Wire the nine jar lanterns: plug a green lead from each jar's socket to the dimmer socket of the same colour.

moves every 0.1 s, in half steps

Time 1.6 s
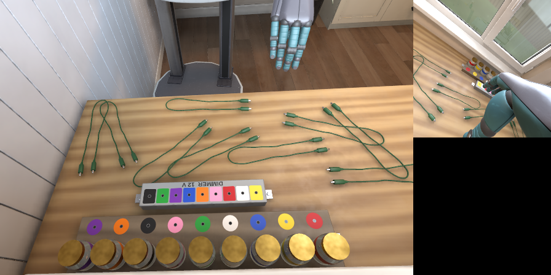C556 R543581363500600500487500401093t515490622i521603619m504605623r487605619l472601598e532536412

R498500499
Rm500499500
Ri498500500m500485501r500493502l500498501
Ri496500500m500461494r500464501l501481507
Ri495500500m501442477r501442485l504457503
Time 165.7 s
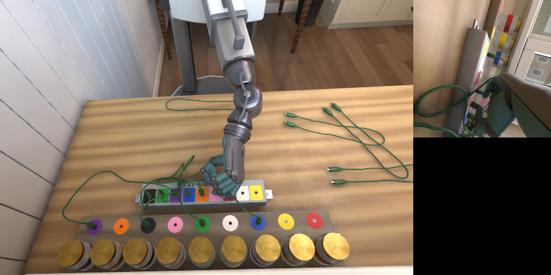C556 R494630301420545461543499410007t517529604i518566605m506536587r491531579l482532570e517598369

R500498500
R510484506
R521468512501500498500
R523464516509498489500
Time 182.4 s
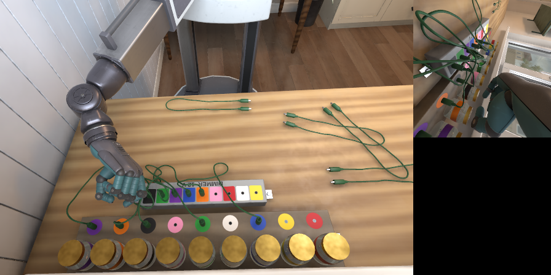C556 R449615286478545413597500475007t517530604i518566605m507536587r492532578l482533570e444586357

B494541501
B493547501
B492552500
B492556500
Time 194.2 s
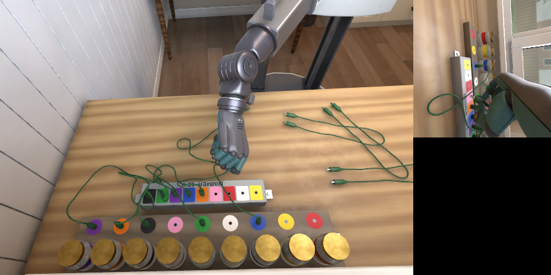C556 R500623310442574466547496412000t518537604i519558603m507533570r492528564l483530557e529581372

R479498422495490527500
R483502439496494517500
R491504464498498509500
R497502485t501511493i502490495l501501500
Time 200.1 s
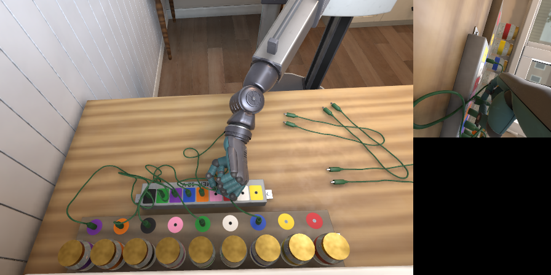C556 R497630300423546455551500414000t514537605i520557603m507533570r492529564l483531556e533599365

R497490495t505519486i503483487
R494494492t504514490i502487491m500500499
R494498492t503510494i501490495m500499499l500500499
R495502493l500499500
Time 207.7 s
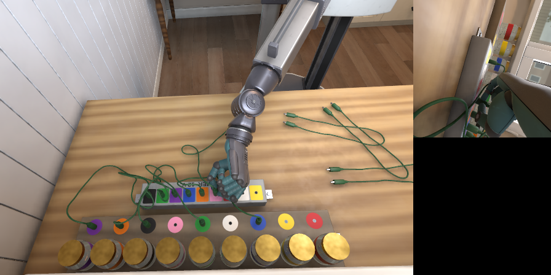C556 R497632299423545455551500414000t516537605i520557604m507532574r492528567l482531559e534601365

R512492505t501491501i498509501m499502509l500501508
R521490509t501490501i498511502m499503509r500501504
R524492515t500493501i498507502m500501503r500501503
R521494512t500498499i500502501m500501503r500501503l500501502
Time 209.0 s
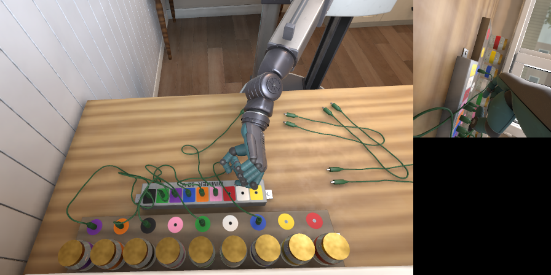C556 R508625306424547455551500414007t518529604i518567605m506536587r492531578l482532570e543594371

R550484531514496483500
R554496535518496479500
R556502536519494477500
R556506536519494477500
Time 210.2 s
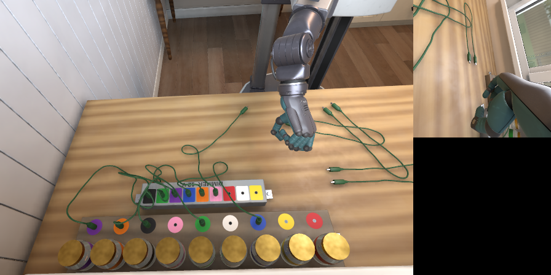C556 R545628329462589476562506422007t518529604i518567605m506536587r492531578l482532570e556578382

R556510536521494475500
R560510537521494475500
R566512539522494474500
R569512542524492471500
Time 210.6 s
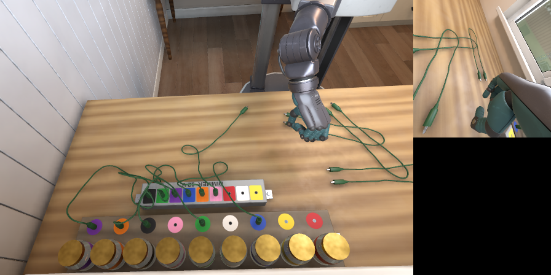C556 R559631338479597489566506425007t518529604i518567605m506536587r492531578l482532570e560577384

R572512545526492469500
R572512545523494470500
R574514546524494468500
R572514545526492469500
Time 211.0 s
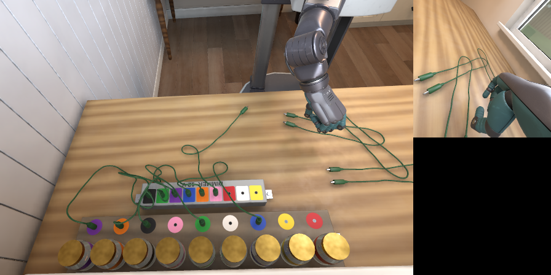C556 R575633349500600505571503429007t518529604i518567605m506536587r492531578l482532570e563579385

R571512543524492471500
R569512542523492472500
R559512536516494477500
R548508530511496483500
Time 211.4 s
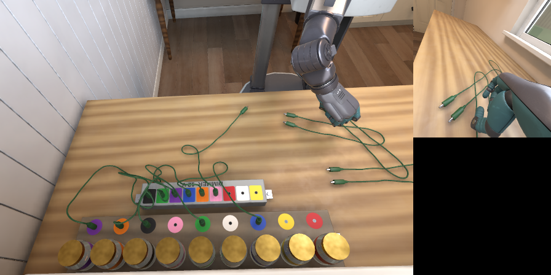C556 R589636358516597519574501433007t518529604i518567605m506536587r492531578l482532570e568583386

R528504516506498490500
R510502503
R498502499501500498500
hold
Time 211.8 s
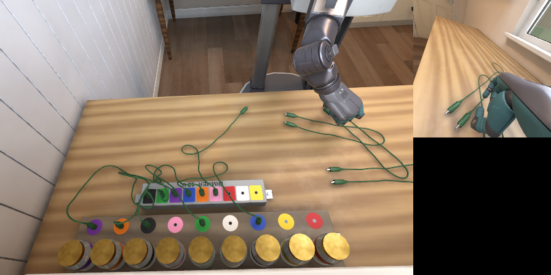C556 R592636360519596522575500434007t518529604i518567605m506536587r492531578l482532570e569585386

hold
B500494500
B500483500
B500471500
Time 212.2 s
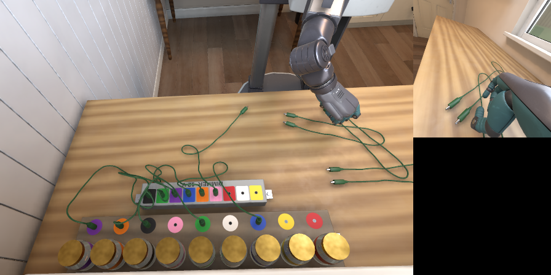C556 R588636360519596522575500434007t518529604i518567605m506536587r492531578l482532570e566585387

B501460500
B501451501
R500500497 B501443501
B501437501
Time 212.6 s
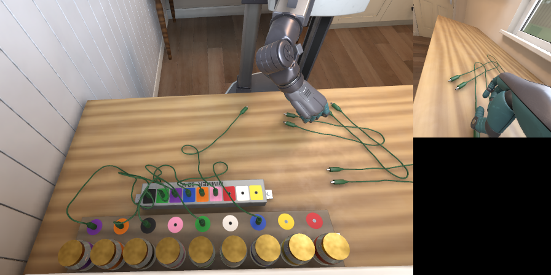C556 R566636362519596522575500434007t518529604i518567605m506536587r492531578l482532570e547585389

B501433501
B501432501
B500433500
B500437500
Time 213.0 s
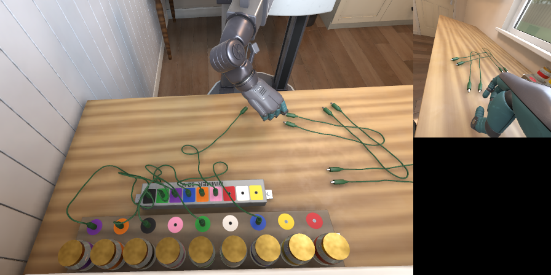C556 R538636365519596522575500434007t518529604i518567605m506536587r492531578l482532570e519585392

B501442501
B501450501
B500460501
B500471500
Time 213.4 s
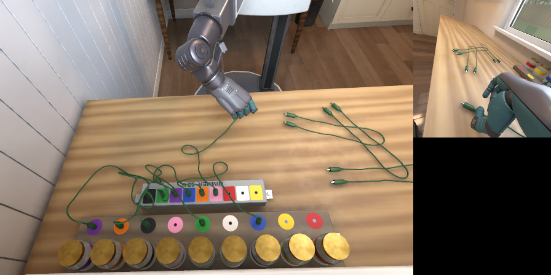C556 R519636368519596522575500434007t518529604i518567605m506536587r492531578l482532570e498585394

R503500500 B500483500
hold
hold
hold
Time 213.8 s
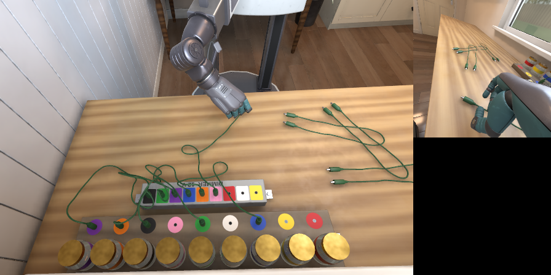C556 R517636368519596522575500434007t518529604i518567605m506536587r492531578l482532570e494585395

hold
hold
R509508505
R521518509
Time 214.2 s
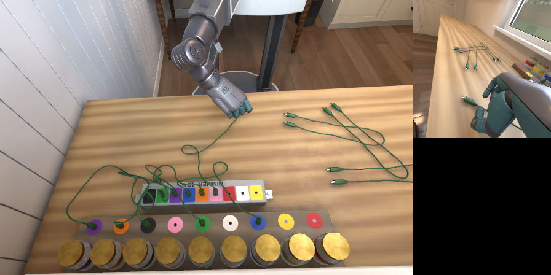C556 R518637369519596522575500434007t518529604i518567605m506536587r492531578l482532570e494585395

R525526511
R522532511
R516532508
R510528503
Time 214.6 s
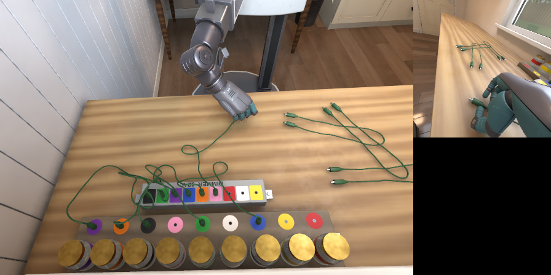C556 R522643371519596522575500434007t518529604i518567605m506536587r492531578l482532570e498590398

R504522501
R500516500
R498510499
hold
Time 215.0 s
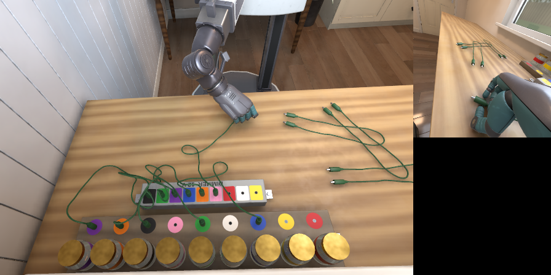C556 R523646371519596522575500434007t518529604i518566605m506536587r492531578l482532570e499593398

hold
Rt499503500i500497500
Rt500504500i501496500
hold
Rt500503500i501496500
Ri500495499
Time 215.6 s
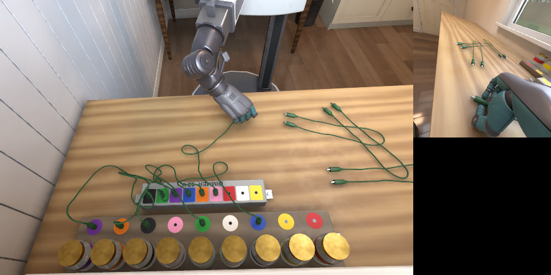C556 R523646371519596522575500434002t518533604i519562605m506536587r492531578l482532570e499593398

Rt499502500
Rt499503500i500495499
Rt500501499i501498499
Rt501507496i502492495m500499497r500499496l501500498
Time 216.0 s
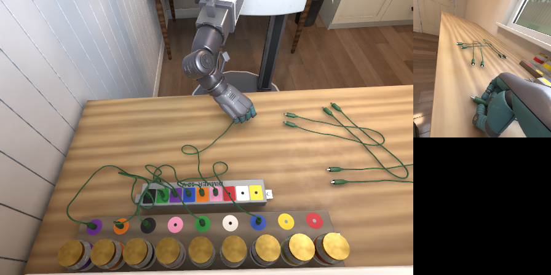C556 R523646371519596522575500434000t518534604i519558604m506536587r492531578l482532570e499593398

Rt502513492i503488491m500498496l502499496
Rt501512493i502488492m500498496r500499496
Rt500507496i501493496m500498496r500499496l502500496
Rt500504497i501496498m500498496r500499496l502500496
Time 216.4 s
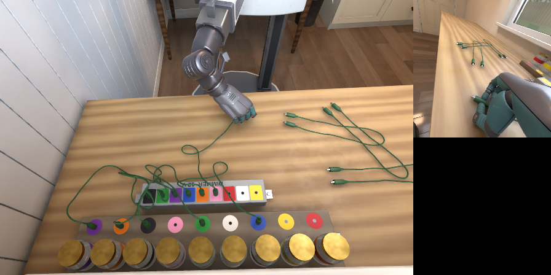C556 R523646371519596522575500434000t519536603i519557603m506534583r492530574l483531566e499593398

Rm500498496r500499496
Ri501494497m500499496r500499496l501499496
Rt499503498m501499496r500499496l500499496
R500500500m501499496r500499496
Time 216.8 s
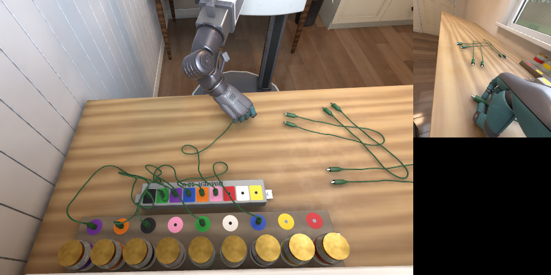C556 R523646371519596522575500434000t519537603i519559604m507532578r492529570l484530561e499593398

Rm500499496r500499496l500500498
Rm500499496r500499496l500501498
hold
hold
R488474480497498500500m500501498r500500497
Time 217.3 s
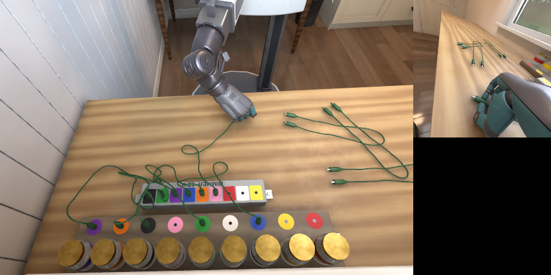C556 R523646371519596522575500434000t518537603i519559604m507531573r492528566l483531557e499593398

R475450461493496502500
R462442440484494507500
R452446426475490511500t500505496i502492495m500501498r499501498
R447454420470486514500t500506495i502490494
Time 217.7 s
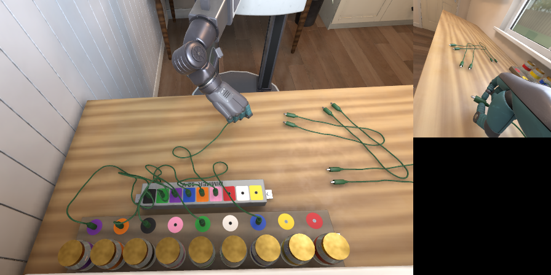C556 R515635360514598512578497438000t518537603i519559604m507532571r492528564l483531557e494584390

R446458415469484516500t500508494i502489493
R444464414469486516500t500509493i502488492
R444466414467486514500t501511493i503487492
R444468414466486516500t501512492i503486491
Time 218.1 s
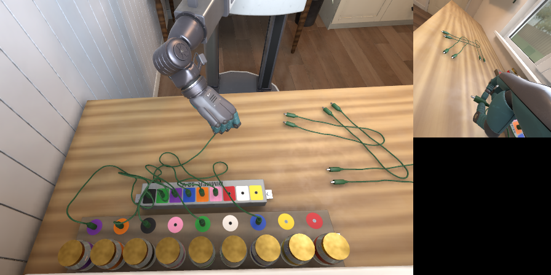C556 R503627341503600490585493448000t519537603i520558603m507533570r492528564l483531557e486577379

R445466413466486516500t500515491i502484490l501500500
R445468413467486514500
R445470413467486514500
R445472413466486516500
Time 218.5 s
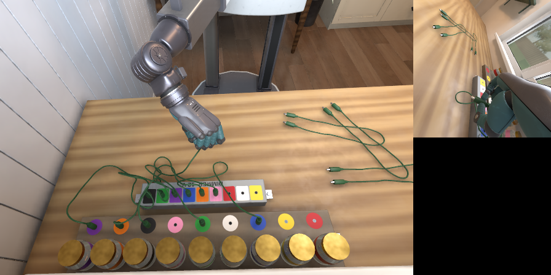C556 R491620322494594467591491460000t517537604i520557603m507533570r492529564l483531556e478573368

R447472411466486516500
R448472410467486514500t503515489
R449474408467486514500
R453480403466486516500
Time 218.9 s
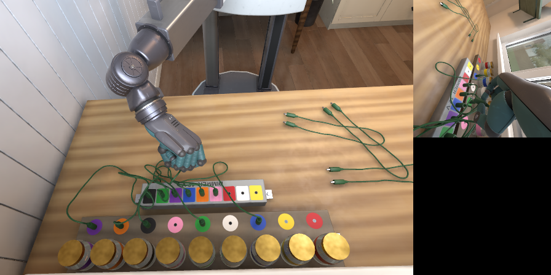C556 R480613302489583445596494472000t518536605i520557603m507533570r492529564l483531556e469571356

R460490404466486516500
R478518411470486514500
R492546423474488512500i502486491
R501560452484494507500
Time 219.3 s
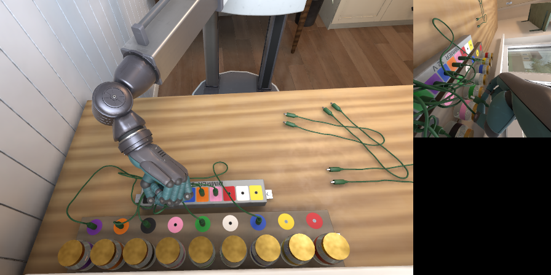C556 R474616283488568428598499483000t518536605i520557603m507533570r492529564l483531556e464578343

R504558480t502516489i503485489
R503538497t501514491i502486491
Rt500510494i501490494r500500498
Rt500507495i501492495
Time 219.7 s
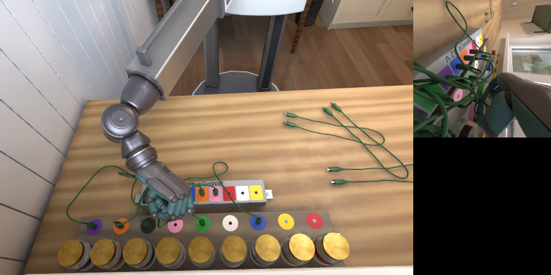C556 R474624280488566426599500483000t518536605i521557604m507533570r492528564l483531556e464585341

Ri500492495
hold
hold
hold
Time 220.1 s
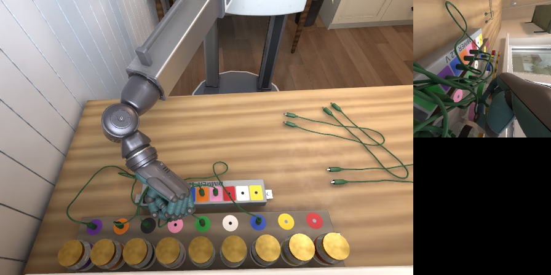C556 R474624280488566426599500483000t518536605i519557603m507533570r492528564l483531556e464585341

R499514494497500500500t501509494i502490494
R499526489496500502500t501510494
R499530489496498502500
R501526490496498502500
